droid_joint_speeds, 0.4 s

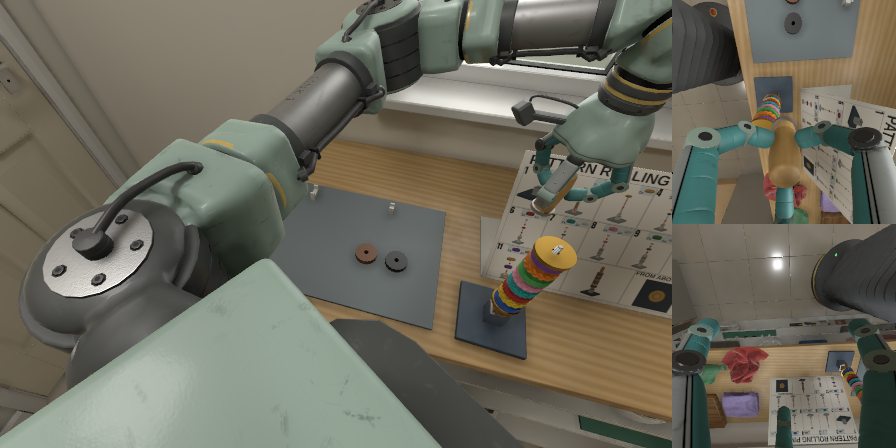R joints -13 128 21 106 -85 102 84, 385 -401 464, 0 0 -100, 0 100 0, 142, tips 0 -82 147, 71 41 147, -71 41 147. L joints 92 21 -76 90 -137 133 78, 518 82 348, 0 0 -100, 53 85 0, 23, tips 0 20 132, 17 -9 132, -17 -9 132. Torso joints 446. Base. Head 48 52. Camera 76 54 694, 40 45 -79, 74 -67 0

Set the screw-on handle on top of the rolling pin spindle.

[0.00, 0.00, 0.00, -0.01, 0.00, 0.00, -0.01, 0.00, 0.000, 0.000, 0.000, 0.000, 0.000, 0.000, 0.000, 0.000, 0.000, -0.01, -0.30, 0.00, -0.15, -0.03, -0.02, 0.19, 0.94, 0.000, 0.000, 0.000, 0.000, 0.000, 0.000, 0.000, 0.000, 0.000, -0.002, 0.000, 0.000, 0.000, 0.00, 0.00]
